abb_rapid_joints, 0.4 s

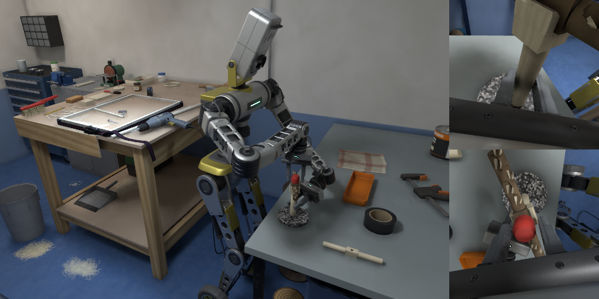R joints 75 34 -81 119 -101 96 156, 351 -87 192, 0 1 -100, -95 -30 0, 42. L joints 28 14 -51 74 -78 68 -89, 349 -90 69, -33 -88 -33, -94 35 0, 26. Torso joints 445. Base. Camera 794 -1154 845, -54 73 -42, 81 58 -3
T_ROB_R: MoveAbsJ [74.8,33.9,-81.2,119.3,-101.1,95.9,156.3], vmax, fine, tool0;
T_ROB_R: g_MoveTo 41.8;
T_ROB_L: MoveAbsJ [28.3,13.5,-51.3,73.8,-77.9,67.9,-89.0], vmax, fine, tool0;
T_ROB_L: g_MoveTo 25.5;
Set_torso [444.7];
Set_base [0.0,0.0,0.0];

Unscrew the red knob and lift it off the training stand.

T_ROB_R: MoveAbsJ [74.4,33.8,-80.9,119.4,-101.3,96.2,162.3], vmax, fine, tool0;
T_ROB_L: MoveAbsJ [28.3,13.5,-51.3,73.8,-77.9,68.0,-89.1], vmax, fine, tool0;
T_ROB_L: g_MoveTo 0.0;
